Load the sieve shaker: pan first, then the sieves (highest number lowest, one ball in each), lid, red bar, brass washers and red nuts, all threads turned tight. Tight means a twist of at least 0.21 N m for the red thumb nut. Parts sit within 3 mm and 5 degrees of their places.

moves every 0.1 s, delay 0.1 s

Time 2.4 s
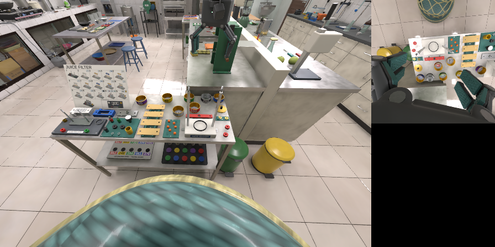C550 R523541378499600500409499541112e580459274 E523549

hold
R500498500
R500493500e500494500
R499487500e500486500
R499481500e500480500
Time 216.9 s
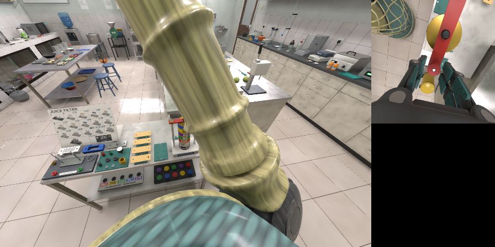C544 R516615395500600500470500595040e477470321 E459544

R500499500500447501500e544482506
R500499500500447500500
R499500500500446500500
R499500500500446500500
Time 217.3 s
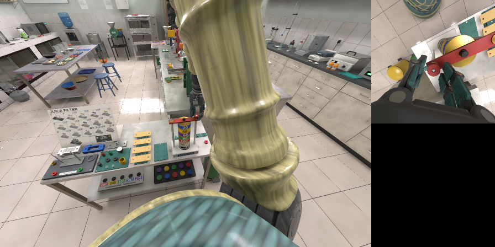C544 R516615395500600500411500545040e497462324 E459544

R500500499499447500500
R500500499499447501500
R499499500500446501500
R500499500500446501500
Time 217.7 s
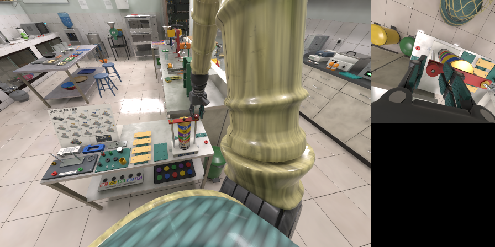C544 R516615394500600500405500467040e517458327 E459544

R500500499500447500500
R500500500500447500500
R499500500500447500500
R500500500500447500500
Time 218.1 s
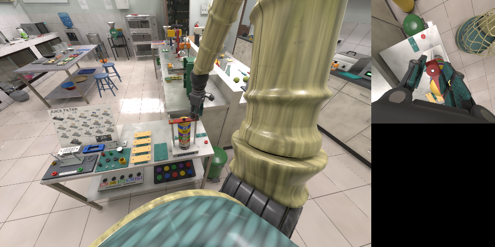C544 R516615395500600500458500409040e536458330 E459544

R501500499500447500500
R500499499500447501500e545510509
R499499500499447501500
R499500500500447500500
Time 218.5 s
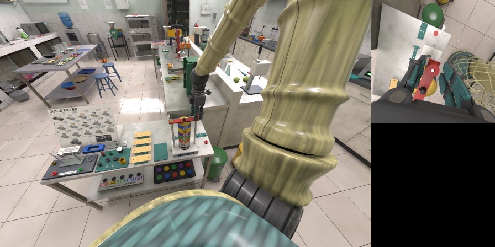C544 R516615394500600500536500407040e555461334 E459544

R500500500500448500500
R500500499500449500500e529513507
R499500500500450500500e509505502
R498500499500450500500e500501500
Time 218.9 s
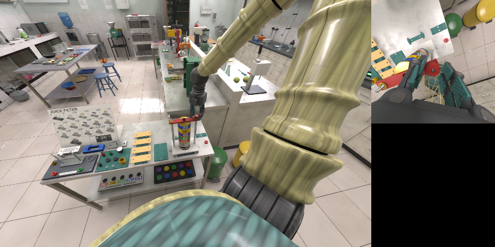C545 R516615394500600500591500459040e573468338 E459544

R498499499499449500500e499500500
R500499499499451500500e499499500
R501500500500466500500e500500500
R500500500500486500500
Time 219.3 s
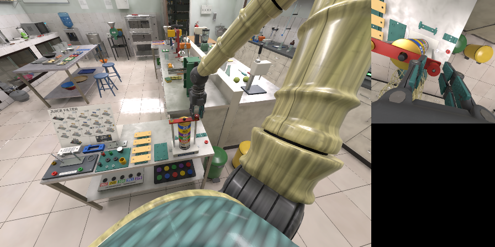C544 R516615395500600500595500532040e573468338 E459544

hold
R500500499500500500500
R500500499500500500460
hold
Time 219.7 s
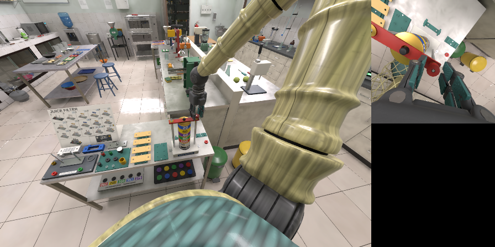C544 R516615395500600500590500544040e574468338 E459544

hold
hold
R499500499500502500500
R500500499500518500500e481491495
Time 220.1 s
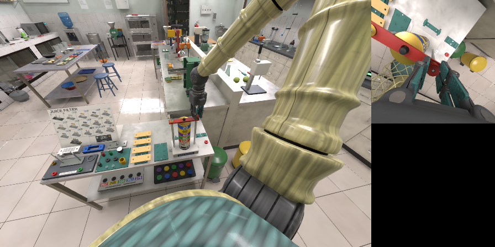C544 R516615395500600500590500544025e574468338 E459544

R500500499500539500500
R499500499500551499500
R499500499500554499500
R500500499500554499500
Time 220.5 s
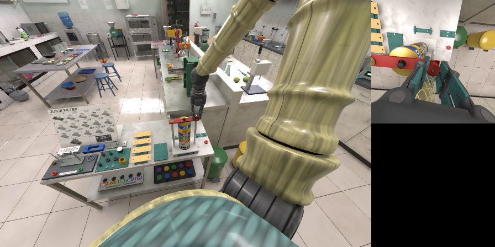C544 R516615395500600500599500488025e562463335 E459544

R500500499500554499500e448488489
R500500499500554499500
R500500499500554498500
R500500499500554498500
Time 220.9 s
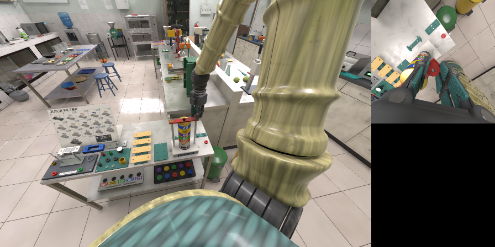C544 R516615395499600500560501420025e542458331 E459544

R500500499500553498500
R500500499499554498500e448501491
R500500499499554498500
R500500499499553498500
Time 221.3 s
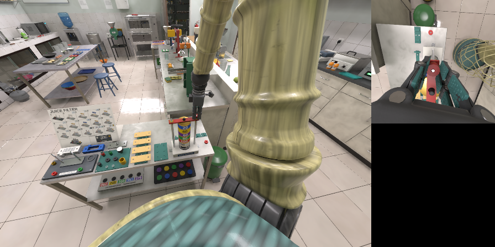C544 R516615395499600501484500401025e523457328 E459544

R500499499499553499500
R500499499500554499500e447510492
R500499499499554499500
R500499499499553498500
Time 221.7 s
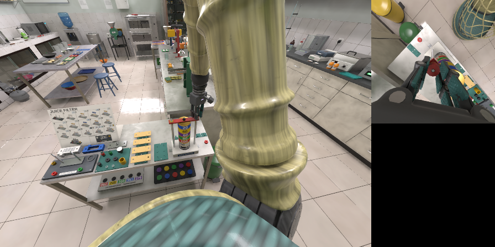C544 R516615395499600501418499443025e504460325 E459544

R500499499499553498500
R500499499500553498500e446522493
R500499499500554498500
R500499499500554498500e448528493
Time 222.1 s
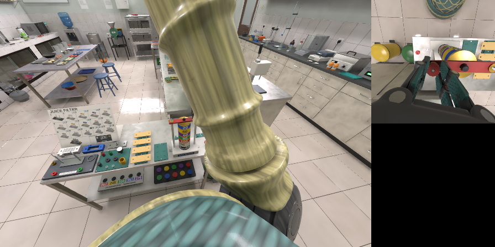C545 R516615395499600500402499519025e483467322 E459544

R500499499500553498500
R500499499499550498500e454530495
R500499499499547498500e466524497
R500499499499545498500e481514498
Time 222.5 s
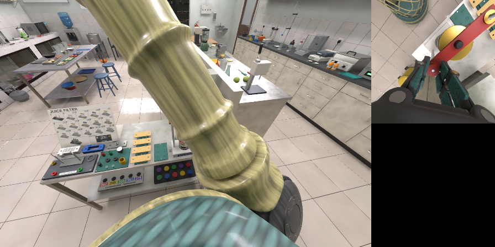C545 R516615395499600500442499582025e465478320 E459544

R500499499500545499500e494504499
R500499499500545499500e502498500
R500499499500545499500e500500499
R500499499500545500515e500501499
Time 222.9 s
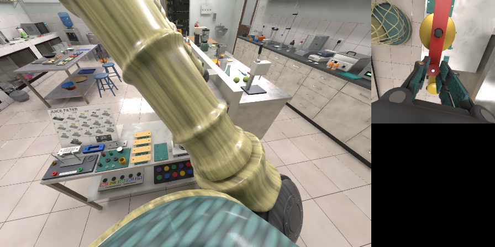C544 R516616395500600501505499600025e461481320 E459544

R500499499500533500500e499502500
R500499499500515500500
hold
hold
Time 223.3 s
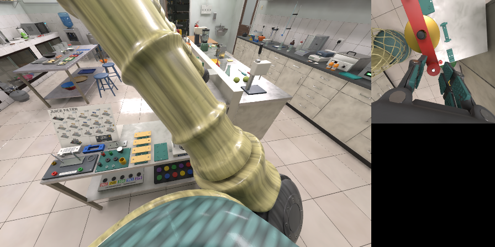C544 R516615395500600501543500590040e460481320 E459544

R500500500500486500500
R500500499499464500500
R501499499500450500500
R501500500500446500500
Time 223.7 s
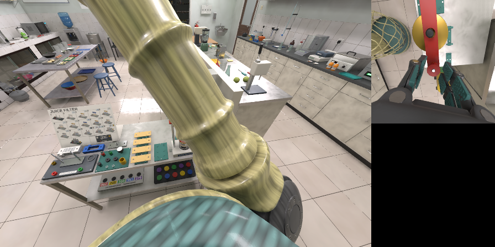C544 R516615394500600500510500599040e466478321 E459544

R500500500500446500500
R499500500500446501500
R499499499499447501500e545480506
R500499499499447500500
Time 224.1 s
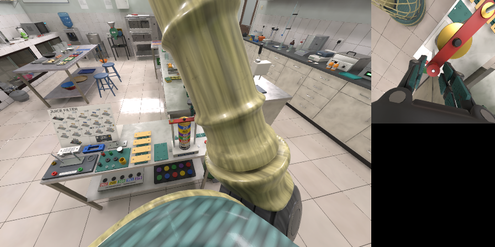C544 R516615394500600500435500576040e485466323 E459544

R499500500500446500500
R499500500500446501500
R500500500500447501500
R501499500500447501500
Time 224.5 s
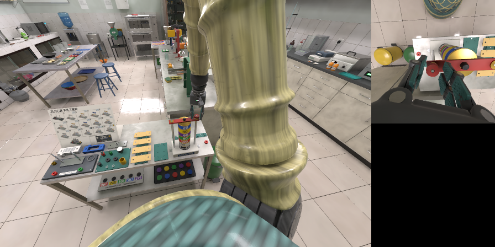C544 R516616395500600500400500507040e505460326 E459544

R500499499500446500500
R499500499500446500500
R499500500500447500500e540499507
R500500500500447501500
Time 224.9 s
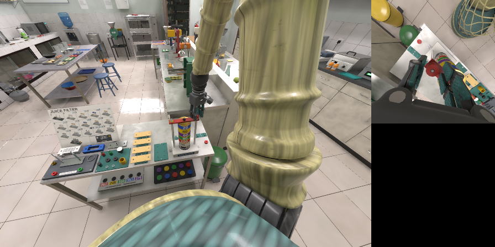C544 R516616394500600500426500433040e524458329 E459544

R500500500499447501500
R500500500500447500500
R500500500500447500500
R499499499500447500500e542508508
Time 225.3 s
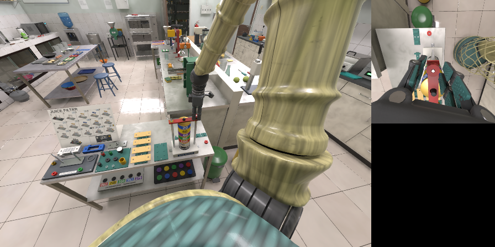C544 R516616395500600500496500400040e543459332 E459544

R499499499500447500500
R500500499500447500500
R500500500499448500500
R500500500499448501500e543518510
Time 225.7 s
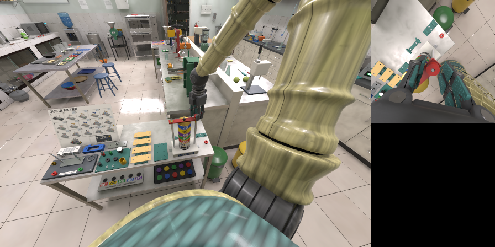C544 R516615394500600500569500428040e562463336 E459544

R500500500500449501500e523511505
R499500499500449500500e507503501
R498499499500449500500e500500501
R499499499500449500500e499499500
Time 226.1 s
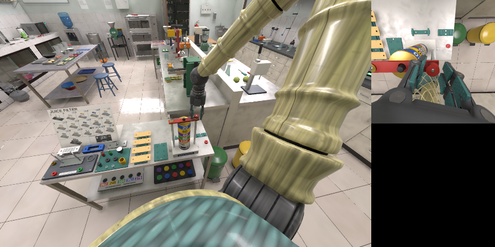C544 R516615394500600500600500496040e574468338 E459544

R500500500500457500500e499499500
R500500500500477500500
hold
hold
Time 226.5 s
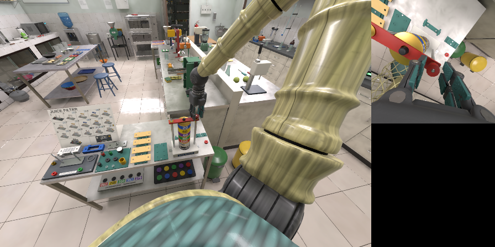C545 R516615395500600500590500544040e574468338 E459544

R500500499
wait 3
R500500499
hold
hold
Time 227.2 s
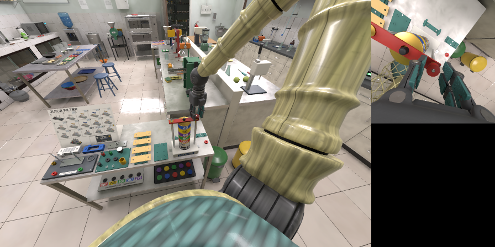C544 R516616394500600500590500543040e574468339 E459544

R500500500500500500460
hold
hold
hold
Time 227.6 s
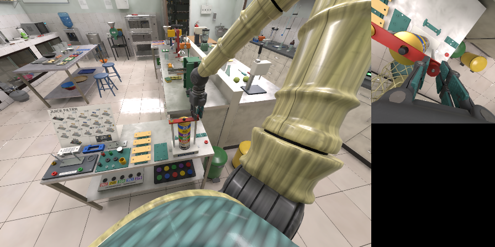C544 R516616394500600500590500543025e574468339 E459544

R500499500500501500500
R500500500500518500500e482492496
R500500499500539500500
R500500499500551499500
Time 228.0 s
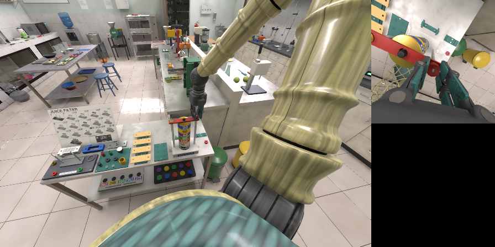C544 R516616395500600500596500527025e571467338 E459544

R500500499500554499500e449483488
R500500499500554499500
R500500499500554499500
R500500499500553498500
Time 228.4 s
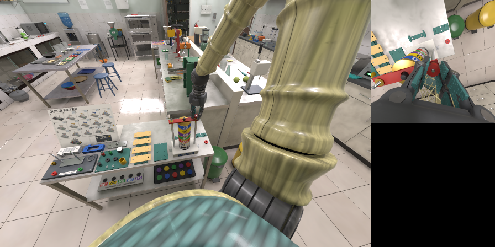C544 R516616395499600500587501450025e553460334 E459544

R500500499500554498500e448493490
R500500499500554498500
R500499499499554498500e449498491
R500499499499553499500
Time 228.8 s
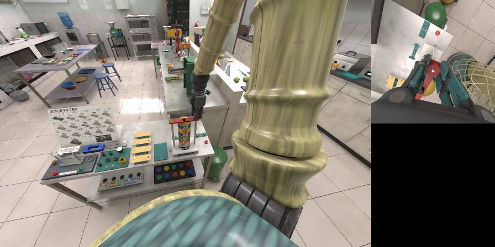C544 R516616395499600501525501403025e534458330 E459544

R500499499499553499500
R500499499499553498500e449505492
R500499499499554498500
R500499499499554499500e447510493
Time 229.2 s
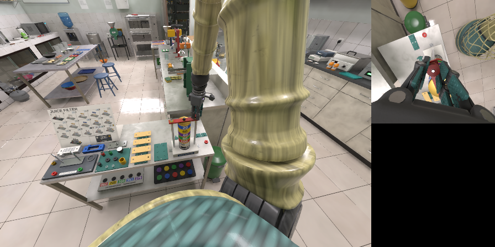C544 R516616395499600501448500415025e515458327 E459544

R500499499500553499500
R500499499499553498500
R500499499499554498500
R500499499500553498500e447521493
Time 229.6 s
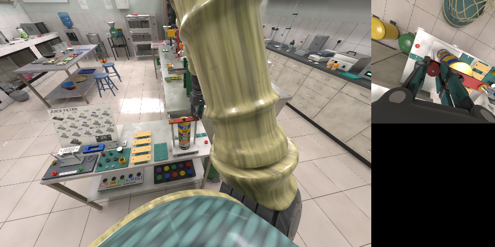C545 R516616395499600500402499478025e495463324 E459544

R501499498500553498500
R501499499500553498500e448527493
R500499499500554498500
R500499499499550498500e454530495
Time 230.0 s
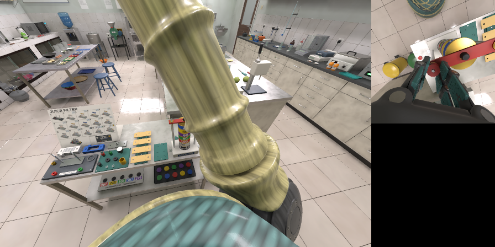C545 R516616395499600501416499554025e475472322 E459544

R500499499499547498500
R500499499499545498500e479515498
R500499499500544499500e491506499
R501499499500544499500e495504499
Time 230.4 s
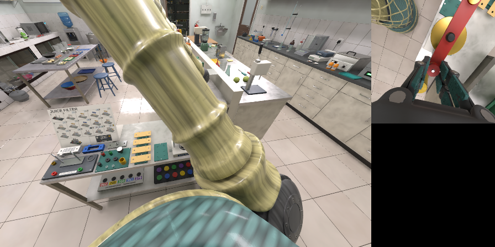C544 R516616395500600500471499596025e461481321 E459544

R501499499500545499500e499501499
R500499499500545499515e498502500
R500499499500533500500e498502500
R500499499500515500500
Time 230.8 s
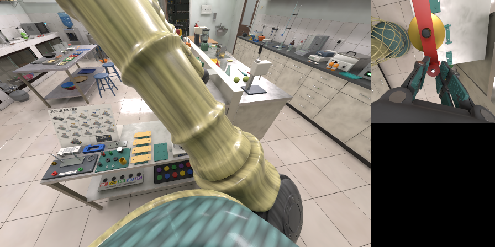C544 R516616395500600500535500594031e460482321 E459544

hold
hold
R500500500500486500500
R500500499500465500500
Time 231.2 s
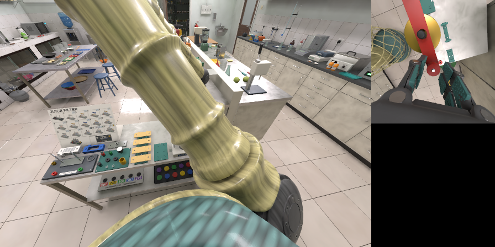C544 R516616395500600500539500592040e460482320 E459544

R501500499500451500500
R501499500499446500500
R500499500499446500500
R499500500500446501500e545477505
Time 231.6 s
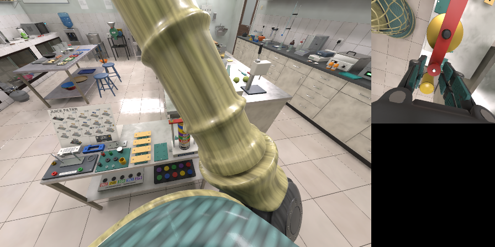C544 R516616395500600500469500595040e473473322 E459544

R499500499500446501500
R500499499500447501500
R500499500500447501500
R500500500500447500500
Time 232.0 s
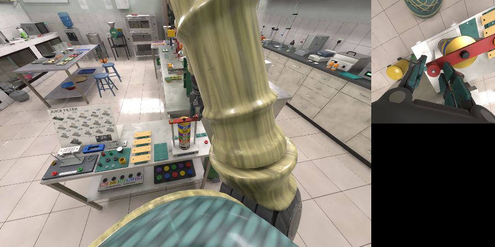C544 R516616394500600500410500544040e493463324 E459544

R499500500500446500500
R499499499500447500500
R500499500500446501500
R500500500499447501500
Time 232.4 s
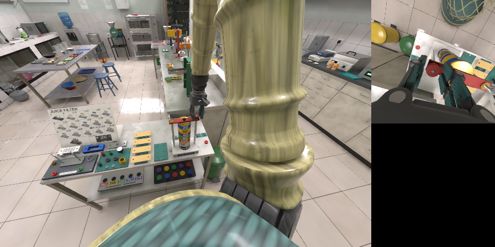C544 R516616394500600500406500465040e513459327 E459544

R500500500500447500500e539499508
R499500500500447500500
R499499499500447500500
R500500499500446500500
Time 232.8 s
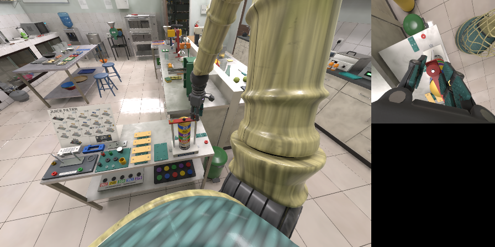C544 R516616395500600500459500409040e532458330 E459544

R501500500500447501500
R500500500499447501500e544508509
R499499500500447500500
R499500499500447500500
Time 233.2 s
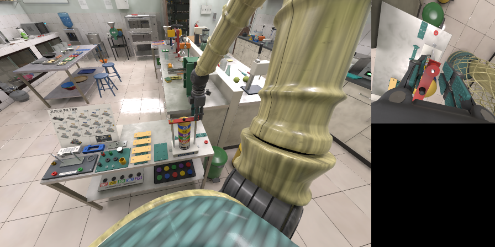C544 R516616395500600500537500407040e551460334 E459544

R499500499500447500500
R501500500500447500500
R500500500500448500500e536516508
R499500500499449501500e517508504
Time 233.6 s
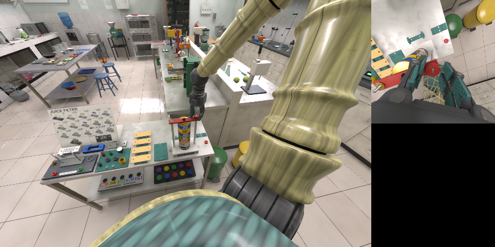C544 R516616394500600500593500462040e570467338 E459544

R499499499499449500500e503502501
R499499499500449500500e499499500
R499500499500459500500e499499500
R500500500500478500500
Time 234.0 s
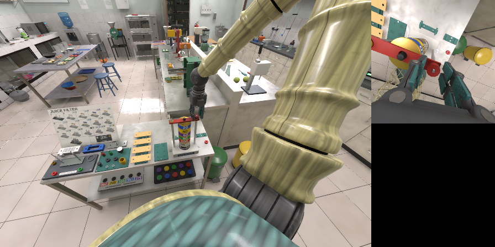C544 R516616395500600500594500535040e575469339 E459544

R500500500
hold
hold
hold
